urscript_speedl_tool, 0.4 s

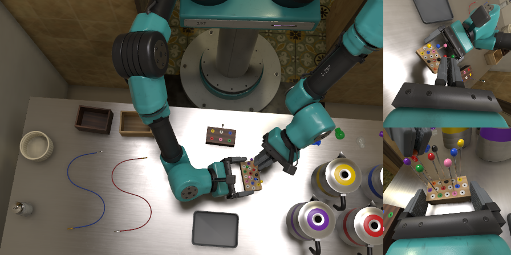R 149 1196 181, 93 34 15, 16 0 -99, 90. L 185 1112 211, -66 63 -40, -72 -38 59, 6. Camera 1230, -1 96 27, 100 1 0

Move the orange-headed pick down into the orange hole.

speedl(in_tool([0.000, 0.000, 0.000, 0.00, 0.00, 0.00]), a=5) # right
rq_move(0) # right
speedl(in_tool([0.012, -0.001, -0.010, 0.00, 0.00, 0.00]), a=5) # left
rq_move(217) # left
